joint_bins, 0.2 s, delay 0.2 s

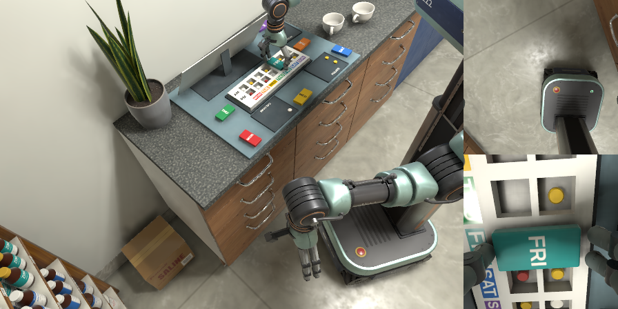R joints -19 52 98 50 -76 67, 337 -482 56, 0 0 -100, 50 -87 0, 77, tips 0 -48 146, 12 47 147, -12 46 146. L joints 21 1 87 1 -108 90, 522 241 124, 0 0 -100, 0 -100 0, 126, tips 0 75 145, 12 -74 147, -12 -74 147. Torso joints 932. Base. Camera 651 485 918, -4 -57 -82, -96 25 -13

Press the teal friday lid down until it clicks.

118 134 142 131 131 139 155 128 128 128 128 128 129 128 127 128 128 128 128 128 128 128 255 128 128 128 128 128 128 128 128 128 128 128 128 128
